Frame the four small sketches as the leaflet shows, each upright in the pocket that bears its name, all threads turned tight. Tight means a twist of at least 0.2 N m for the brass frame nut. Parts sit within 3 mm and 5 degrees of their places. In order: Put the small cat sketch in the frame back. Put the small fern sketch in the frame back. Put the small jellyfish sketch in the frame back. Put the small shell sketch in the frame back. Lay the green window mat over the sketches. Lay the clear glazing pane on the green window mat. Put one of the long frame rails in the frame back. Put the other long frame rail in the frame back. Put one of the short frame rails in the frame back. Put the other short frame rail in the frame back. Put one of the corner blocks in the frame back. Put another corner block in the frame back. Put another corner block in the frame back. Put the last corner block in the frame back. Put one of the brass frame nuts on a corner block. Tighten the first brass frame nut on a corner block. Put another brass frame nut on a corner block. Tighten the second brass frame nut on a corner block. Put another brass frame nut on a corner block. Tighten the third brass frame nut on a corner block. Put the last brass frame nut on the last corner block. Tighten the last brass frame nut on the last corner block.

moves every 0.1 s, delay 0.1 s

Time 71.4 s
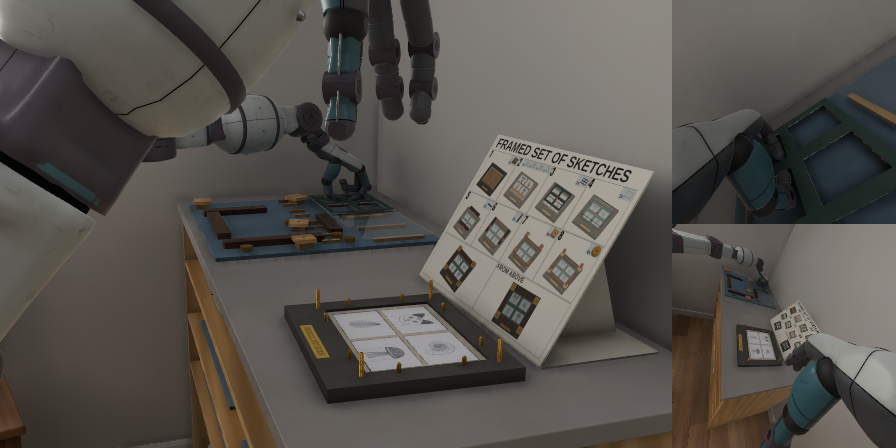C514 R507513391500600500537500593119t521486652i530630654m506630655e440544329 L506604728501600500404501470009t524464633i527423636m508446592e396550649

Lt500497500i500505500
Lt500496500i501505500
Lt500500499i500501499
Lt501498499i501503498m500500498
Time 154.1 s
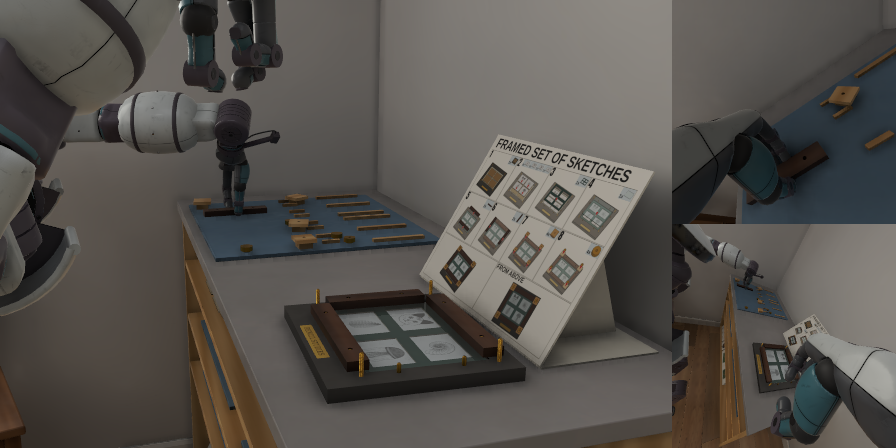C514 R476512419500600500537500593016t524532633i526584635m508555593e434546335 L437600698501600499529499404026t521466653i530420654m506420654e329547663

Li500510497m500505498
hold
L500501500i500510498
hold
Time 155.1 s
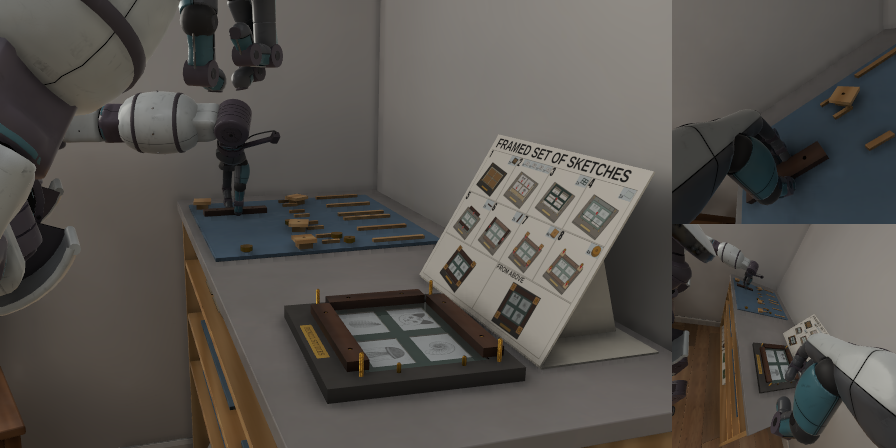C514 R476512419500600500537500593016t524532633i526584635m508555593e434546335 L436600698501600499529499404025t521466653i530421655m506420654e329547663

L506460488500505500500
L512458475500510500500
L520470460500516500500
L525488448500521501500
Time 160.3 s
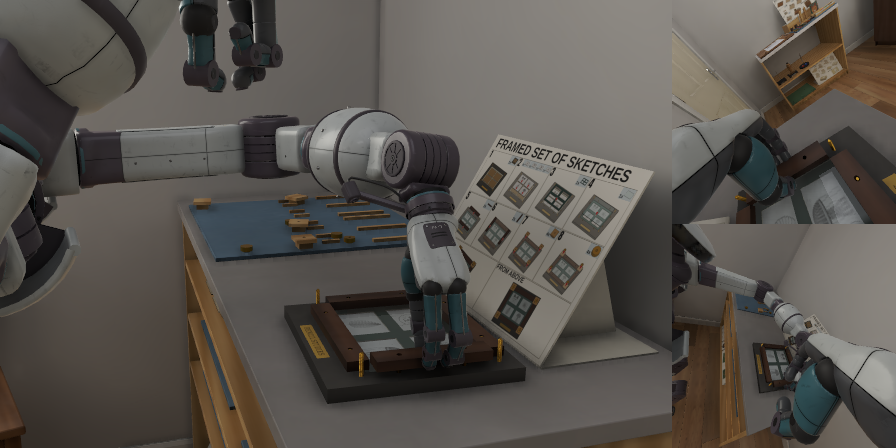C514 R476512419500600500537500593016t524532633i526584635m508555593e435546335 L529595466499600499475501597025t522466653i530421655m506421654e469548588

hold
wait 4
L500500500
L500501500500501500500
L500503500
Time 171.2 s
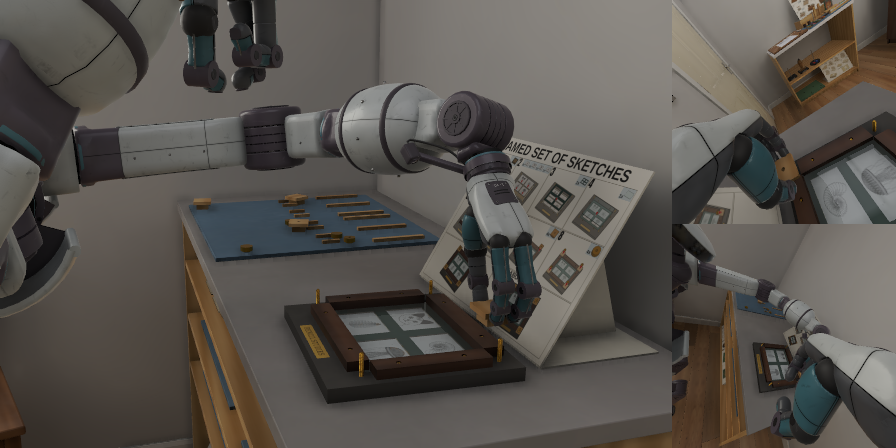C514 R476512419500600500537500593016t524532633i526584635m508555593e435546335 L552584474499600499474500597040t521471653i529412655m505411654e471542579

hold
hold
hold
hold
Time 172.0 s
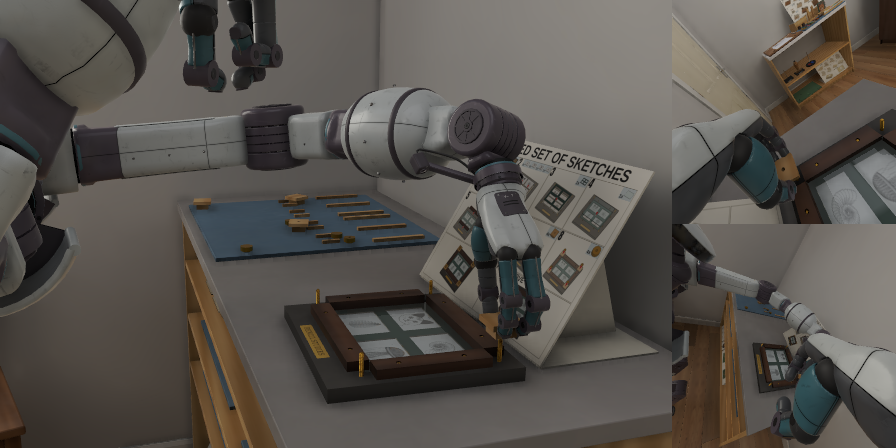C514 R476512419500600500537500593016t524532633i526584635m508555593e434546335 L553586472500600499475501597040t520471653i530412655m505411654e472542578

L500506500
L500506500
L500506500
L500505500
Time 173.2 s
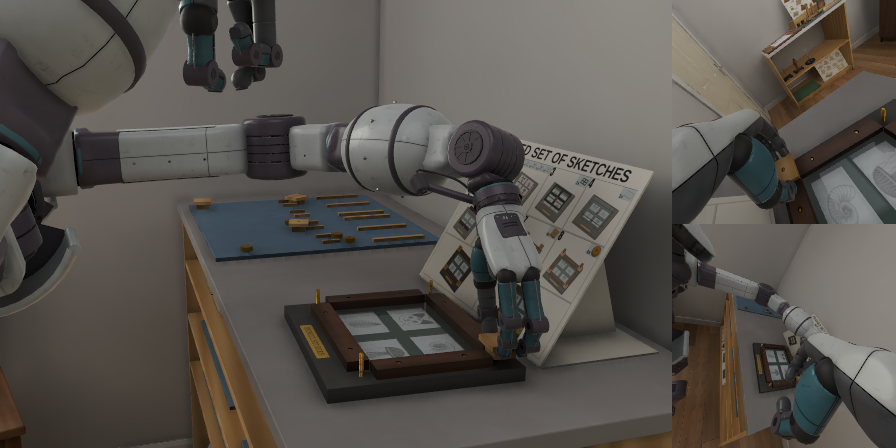C514 R476512419500600500537500593016t524532633i526584635m508555593e434546335 L553593472500600499475501597040t521472653i530412654m505411654e472547578

hold
Lt501489498
Lt501495499i500504499m500502500
L500500500t500501500i500499500m500499500
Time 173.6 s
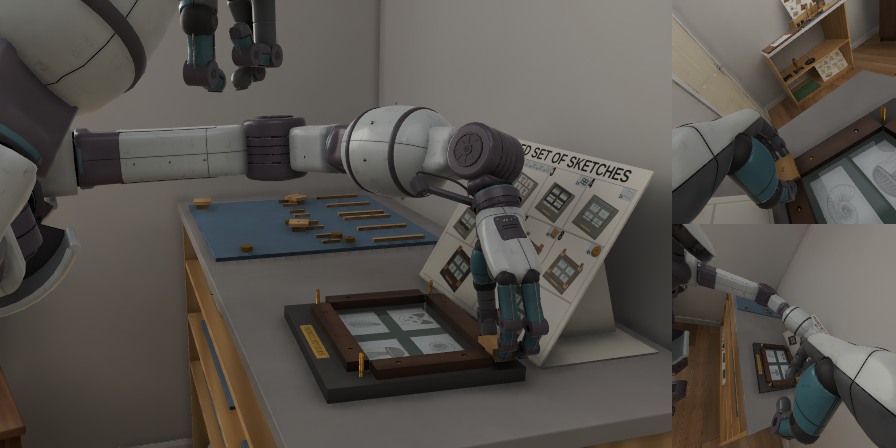C514 R476512419500600500537500593016t524532633i526584635m508555593e434546335 L553594472500600499475501597040t521472653i530412654m505411654e472547578

hold
Li500499500m500499500
Lt500501500i500499500m500499500
Li500498500m500498500
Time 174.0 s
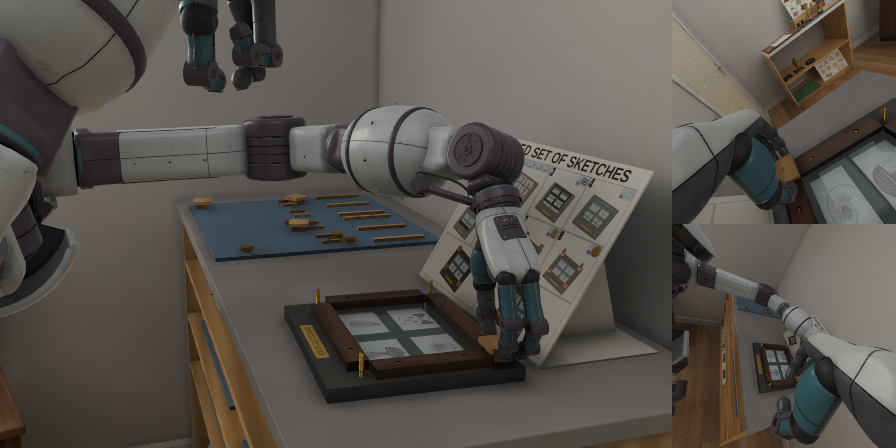C514 R476512419500600500537500593016t524532633i526584635m508555593e434546335 L553594472500600499475501597044t521474653i530410654m505410654e472547578

Lt500504500i500496500m500496500
Lt500504500i500497500m500497500
hold
Li500499500
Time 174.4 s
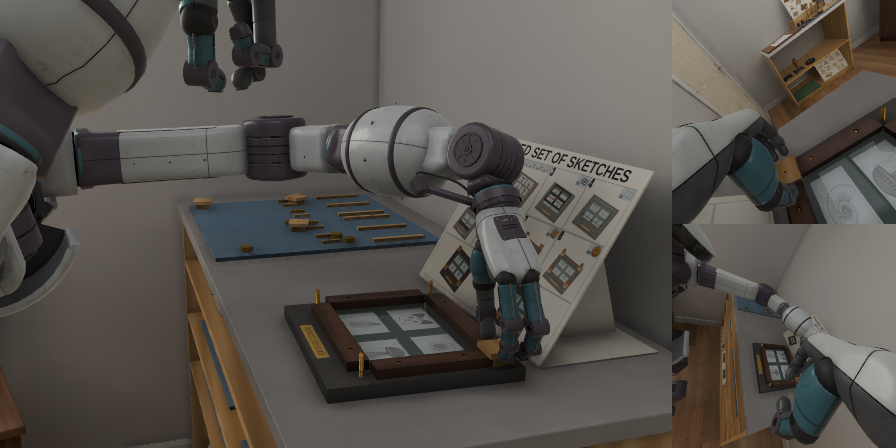C514 R476512419500600500537500593016t524532633i526584635m508555593e434546335 L553594472500600499475501597051t521477653i530407654m505406654e472547578

L499492501e499493502
L499481503e499486502
L494474516500498500500t501503500i500498500m500497500e494483517
L487475534500493500500e487483538
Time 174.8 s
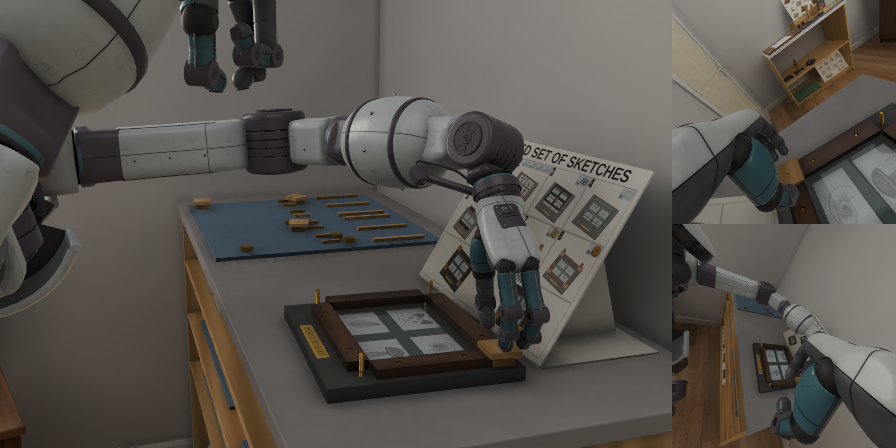C514 R476512419500600500537500593016t524532633i526584635m508555593e434546335 L552587474500600499475501597052t521478653i530406654m505406654e471542581

L481483549500489500500i500498500e478484556
L478492556500488500500t500501500e472489562
L477499558499488501500e470494560
L477501557499488501500e467492556
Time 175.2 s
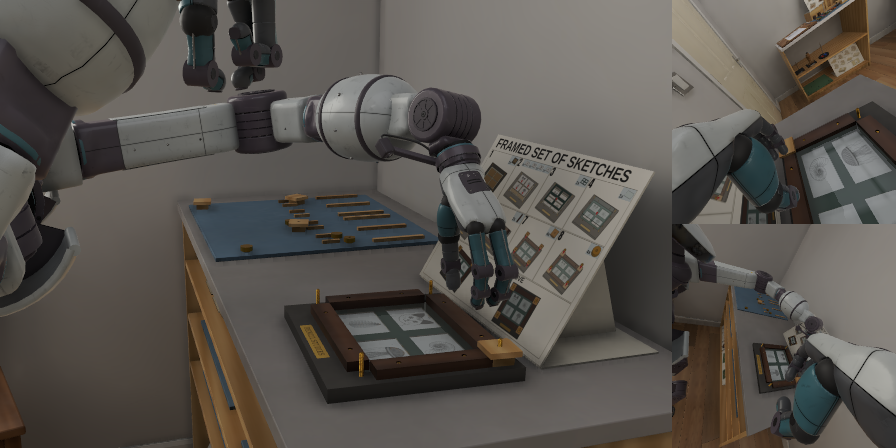C514 R476512420500600500537500593016t524532633i526584635m508555593e435547335 L543583497501600499458501591057t522480653i530404654m505403654e460537606

L476500557500489501500e464492553
L475499557500489501500e462494550
L476501557500488501500e460496547
L477499557500488501500e459495543
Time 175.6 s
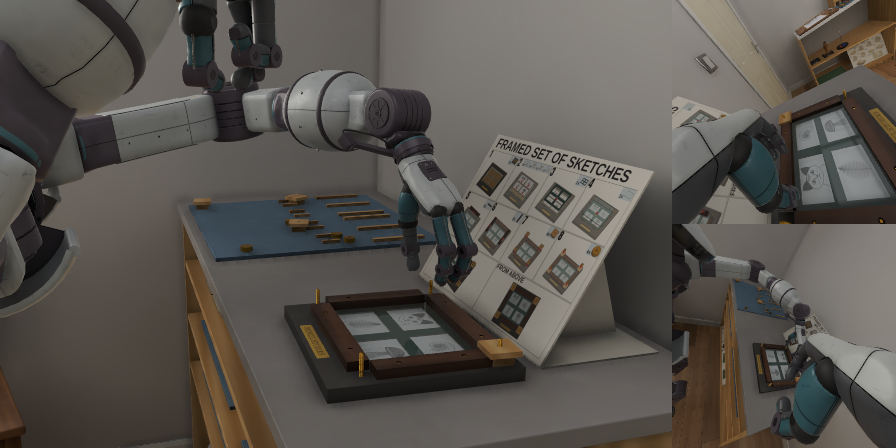C514 R476512419500600500537500593016t524532633i526584635m508555593e434546335 L532583521501600498443502582057t522480653i530404654m505403654e443534628

Re500500500 L476499557501488501500e456496541
L475501557501488501500e455498538
L475498556500488500500e453497535
L474501556500489501500e451499533
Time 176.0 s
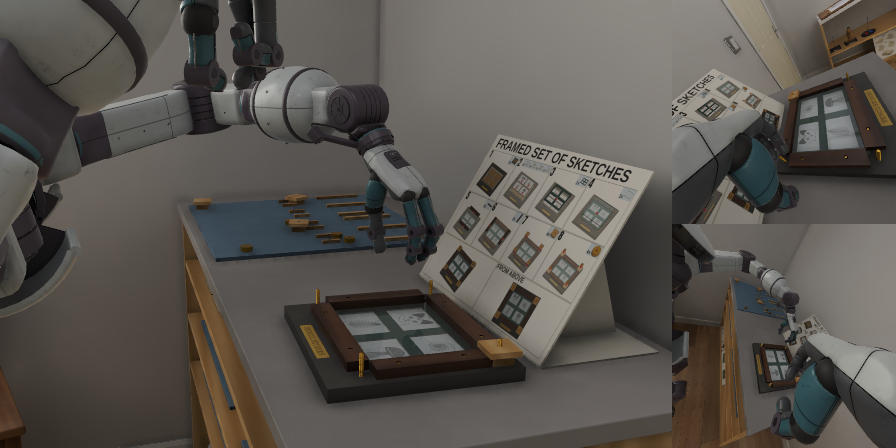C514 R476512419500600500537500593016t524532633i526584635m508555593e434546335 L521583546501600499429502570057t522480653i530404654m505403654e422533645

L475500557500489501500e450500530
L476499557501488501500e451500526
L476501557501488501500e451502523
L477499556500488501500e450503521
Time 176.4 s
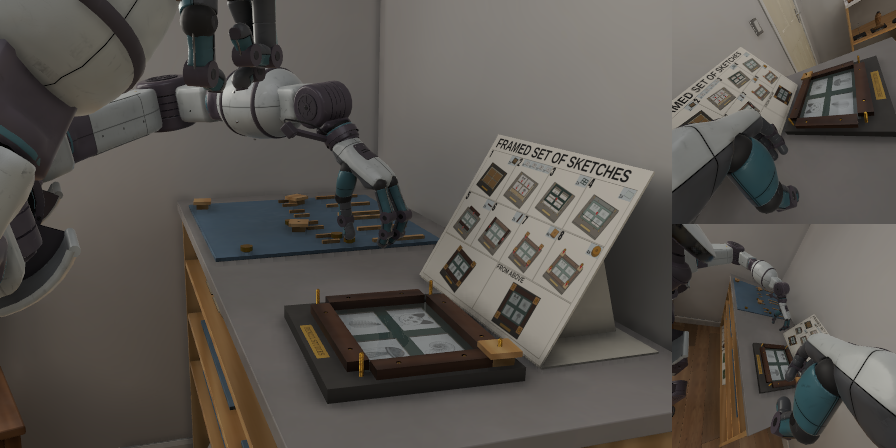C514 R476512419500600500537500593016t524532633i526584635m508555593e434546335 L510583570501600499418501557057t522480653i530404654m505403654e400534657

L476499557500488501500e450505518
L476500557501488501500e451506516
L477500557501488500500e452506512
L478500557500488500500e454506509
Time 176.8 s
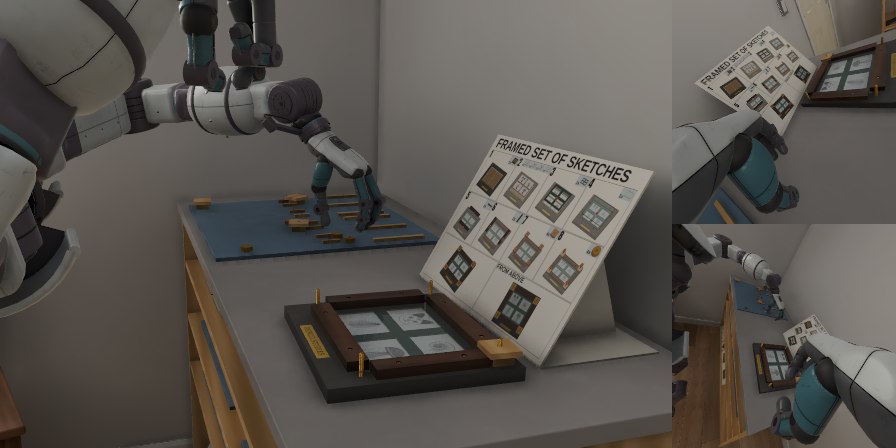C514 R476512419500600500537500593016t524532633i526584635m508555593e434546335 L500582595501600499409501541057t522480653i530404654m505403654e378536664

L478501558500488501500e455506507
L478500558501488501500e458506505
L478500558501488500500e459507503
L479499557500488500500e461508502
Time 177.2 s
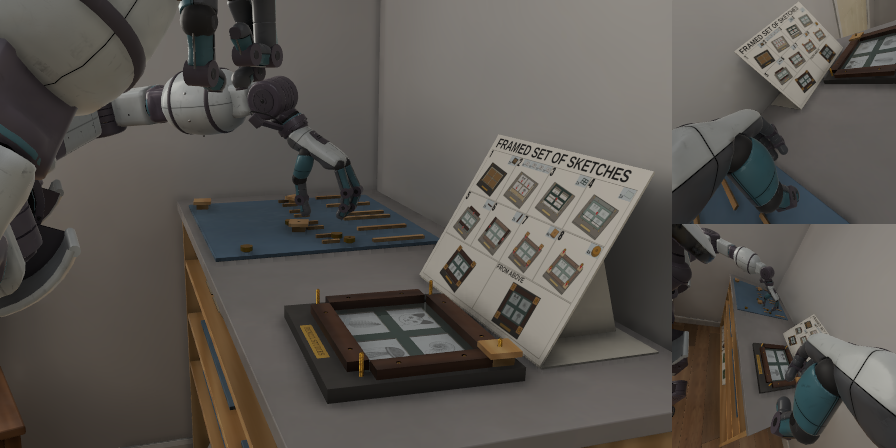C514 R476512419500600500537500593016t524532633i526584635m508555593e434546335 L490583620501600499403501524057t522480653i530404654m505403654e359539666

L479500558500488501500e464507500
L479500558501488501500e467506499
L480503554501489500500e470506498
L482508547501491500500
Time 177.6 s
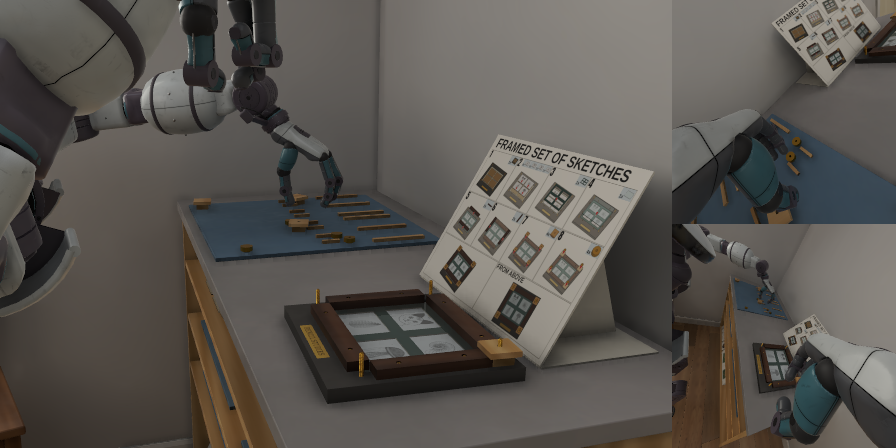C514 R476512419500600500537500593016t524532633i526584635m508555593e434546335 L481583644501600499400501506057t522480653i530404654m505403654e344542666

L487514534501493500500
L493521518
L498518507500498501500
hold
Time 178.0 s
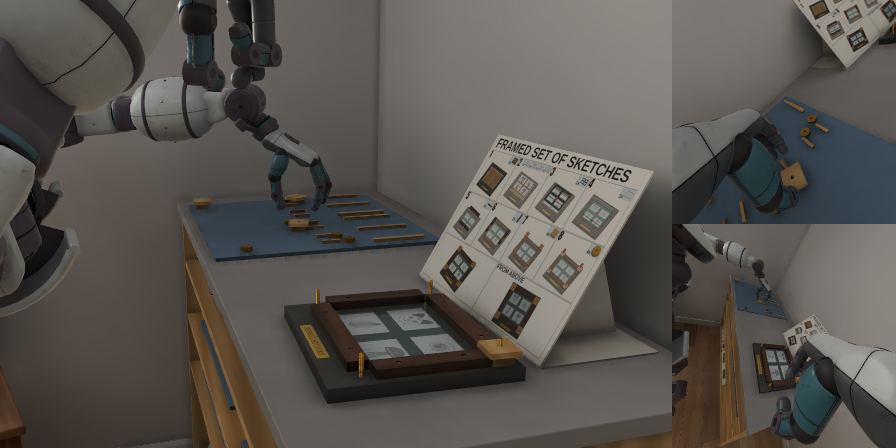C514 R476512419500600500537500593016t524532633i526584635m508555593e434546335 L477590654501600499400501499057t522480653i530404654m505403654e338545665

L501501499501500500500
L500499499
hold
L500500500
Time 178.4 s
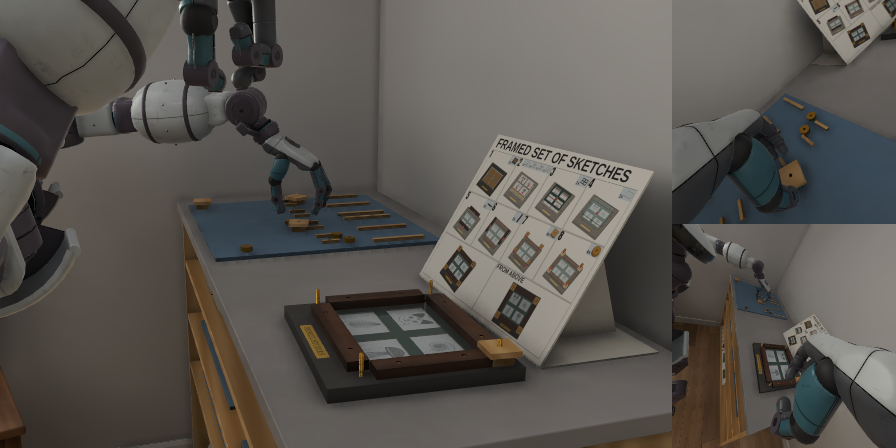C514 R476512419500600500537500593016t524532633i526584635m508555593e434546335 L478590654501600500400501499057t522480653i530404654m505403654e339545665

L500502500
L500509500500501500500
L500516501
L500519501500501500500
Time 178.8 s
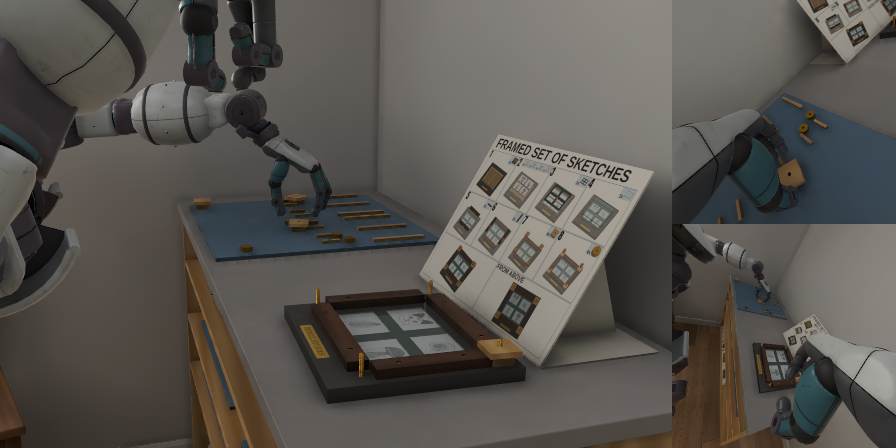C514 R476512419500600500537500593016t524532633i526584635m508555593e434546335 L478594654501600500400501500057t522480653i530404654m505403654e338546665

L500516501
L500508500
hold
hold
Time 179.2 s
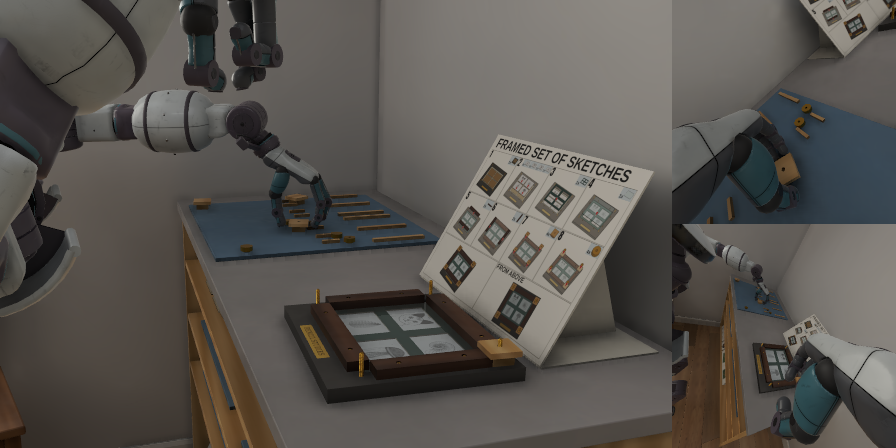C514 R476512419500600500537500593016t524532633i526584635m508555593e434546335 L478598654501600500400501501057t522480653i530404654m505403654e338547665

L500500500t500498500i500502500m501502500
Lt500495500i500505500m501505500
Li500508500m500509500
Lt500496500i500505500m500505500
Lt500496500i500504500m500505500
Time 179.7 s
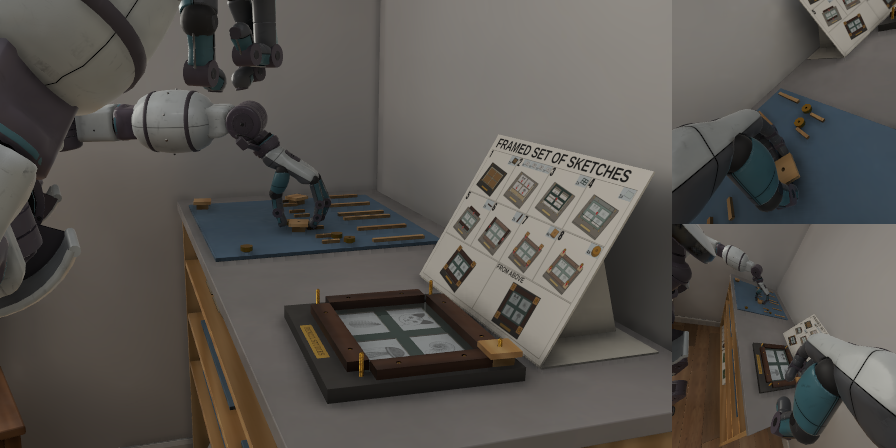C514 R476512419500600500537500593016t524532633i526584635m508555593e434546335 L478598654501600500400501501046t522476653i530410654m506410654e338547665

Li500503500
Lt500496500
Lt500497500i500501500m500501500
Lt500492499i500504499m500502499
Lt501488498i500507499m500504499
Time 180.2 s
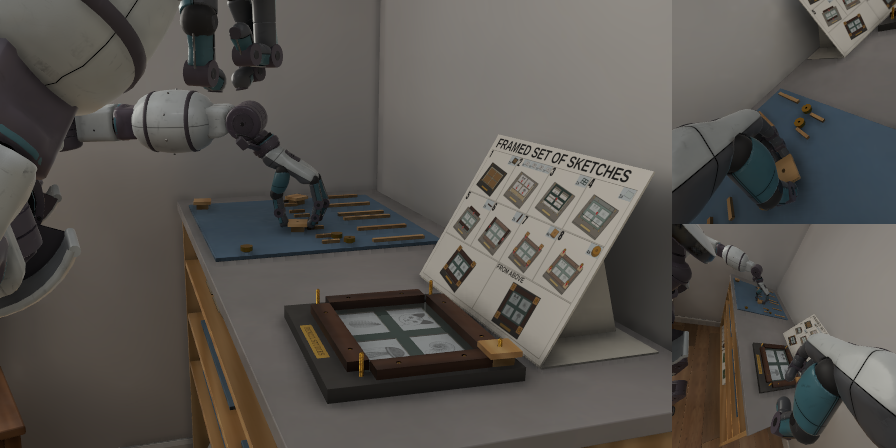C514 R476512419500600500537500593016t524532633i526584635m508555593e434546335 L478598654501600500400501501041t522474653i530412655m506412655e338547665

hold
Lt501487498i500509499m500506499
hold
Li499509498
hold
L500497500t500490498i500506498m500504499
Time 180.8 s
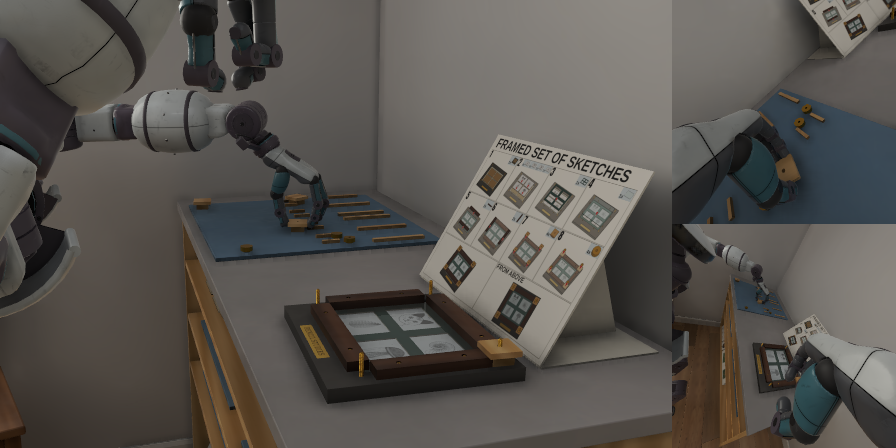C514 R476512419500600500537500593016t524532633i526584635m508555593e434546335 L478598654501600500400501501039t522473653i530414655m506414655e338547665

L500486500t500491498i500505499
L502473495500501500500m500503499
Re500501500 L507465481500505500500t500489498i500506499m500504499e511489501
L514465465500510500500t501487498i500508499e520486502
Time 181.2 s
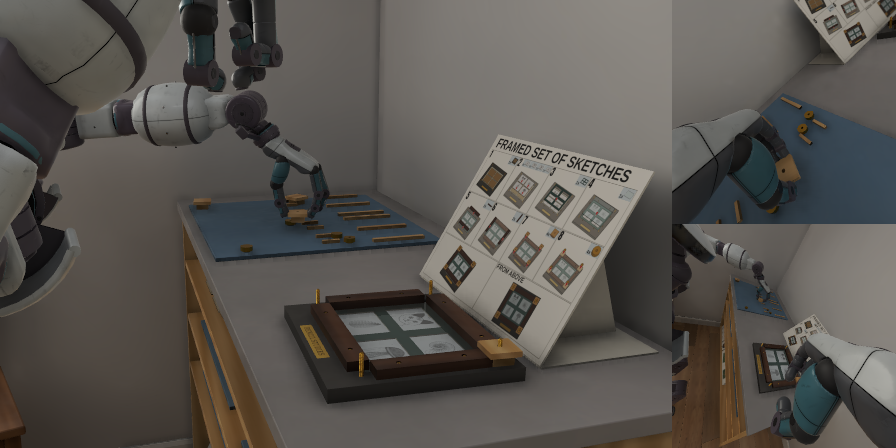C514 R476512420500600500537500593016t524532633i526584635m508555593e434546335 L479588651501600499400501504040t522473653i530413655m506413655e340545665

L519478452500515500500i500508498m500505498e528489502
L522493444500517500500e534492502
L522500441499517500500e537494500
L522500440499518500500e540493500
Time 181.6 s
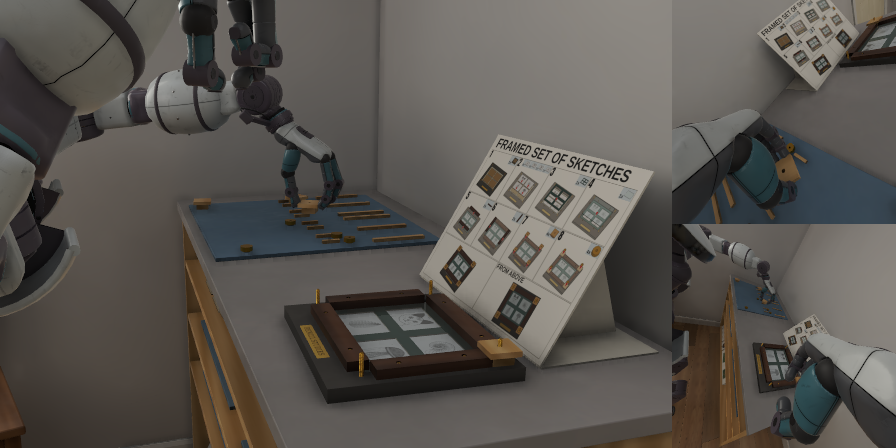C514 R476512419500600500537500593016t524532633i526584635m508555593e434546335 L488583628501600500404501527040t522473653i530414654m505414654e354540666

L522500440499518500500e543494498
L523500440500518500500e546494496
L524501441500517500500e548495494
L526501441499517500500e551494491
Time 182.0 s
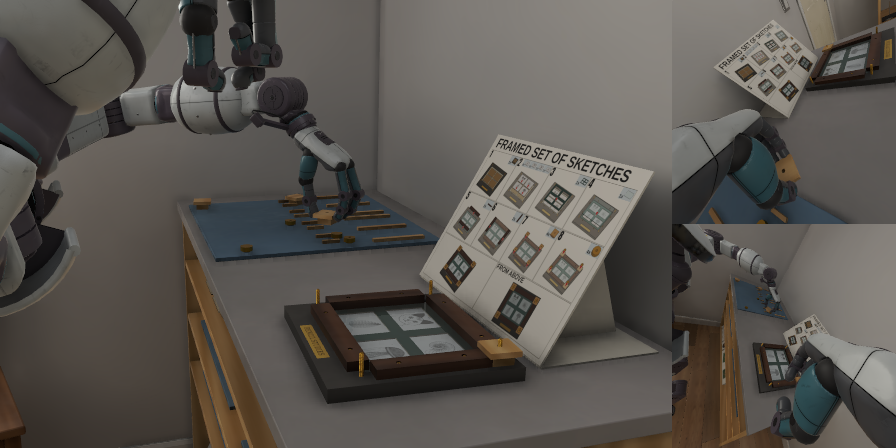C514 R476512419500600500537500593016t524532633i526584635m508555593e434546335 L497582602500600500414500552040t522473653i530414654m505414654e374538664

L527501442499518500500e554497488
L529500444499518500500e557498484
L532500446499518500500e559500480
L535499447499518500500e560501476
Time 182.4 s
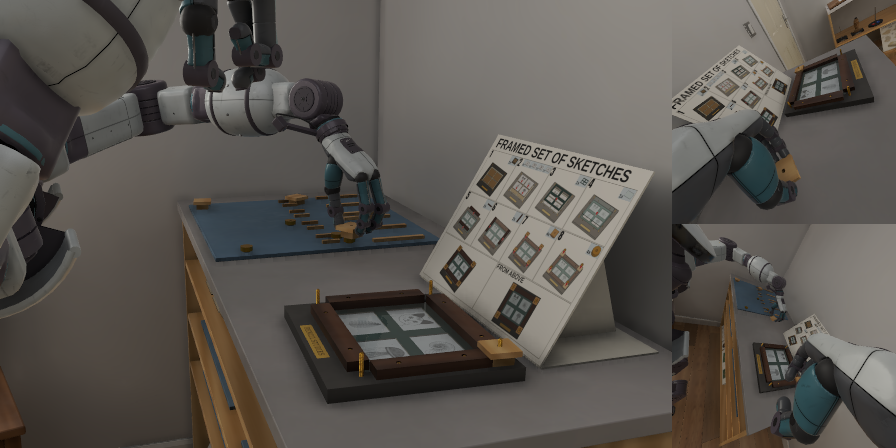C514 R476512419500600500537500593016t524532633i526584635m508555593e435546335 L510582578500600499431500573040t522473653i530414654m505414654e399536658

L536501448500517500500e560503472
L536501448500517499500e559504468
L534500446500518499500t500486497e557503464
L531500445500517499500e553504462
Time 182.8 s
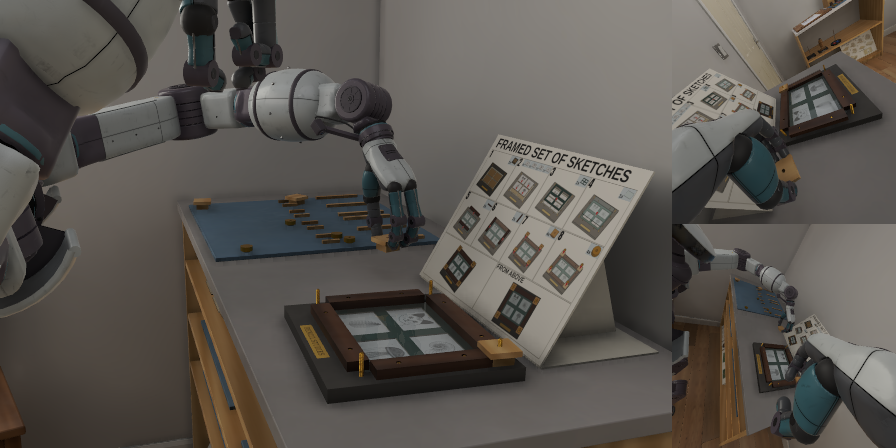C514 R476512419500600500537500593016t524532633i526584635m508555593e435546335 L526583556500600500453500588039t522473653i530414654m505414654e425537644

L528500445499516499500e551506459
L524503449500515500500e544506460
L518506462500512500500e532505468
L511509476500508499500
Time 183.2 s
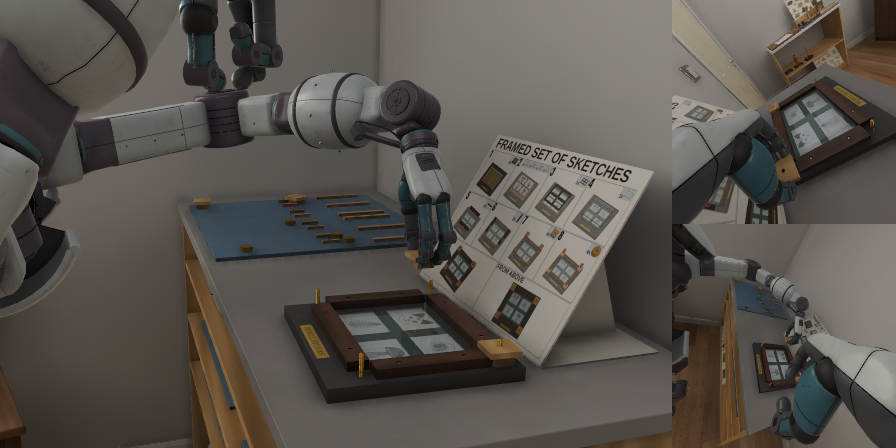C514 R476512419500600500537500593016t524532633i526584635m508555593e434546335 L536584534499600499474500596039t521473653i530414654m505413654e444540627

L504507490
hold
L500499501
hold
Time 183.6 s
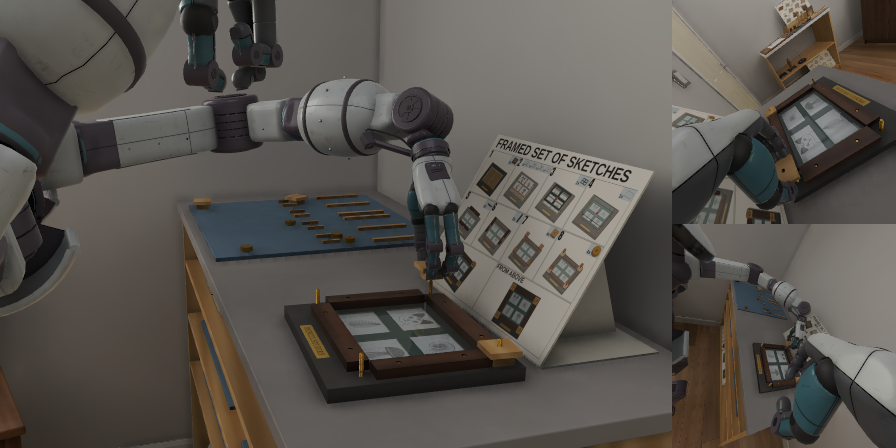C514 R476512420500600500537500593016t524532633i526584635m508555593e434546335 L537586532500600499476501597039t521473653i530414654m505413654e446541625

hold
L500501500500499500500
L500502501
L500503501500499500500
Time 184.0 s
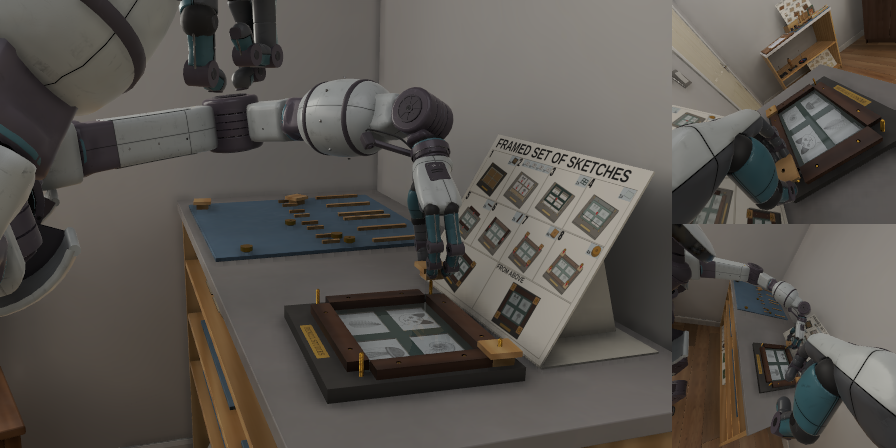C514 R476512419500600500537500593016t524532633i526584635m508555593e434546335 L538586532500600499476501597039t521473653i530414654m505413654e446541625

L501505500
L500506500
L500506500
L500506500
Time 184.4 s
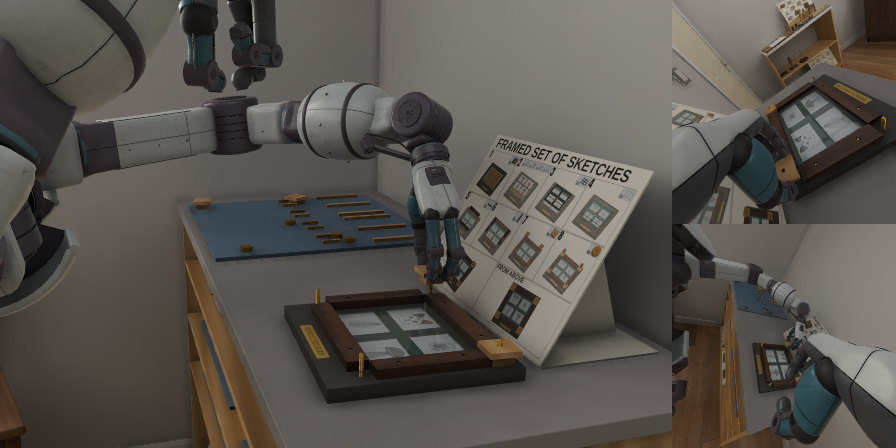C514 R476512419500600500537500593016t524532633i526584635m508555593e434546335 L538588532500600499475501597039t521473653i530414654m505413654e446542626

L500506500500501500500
L500506500
L500506500
L500506500
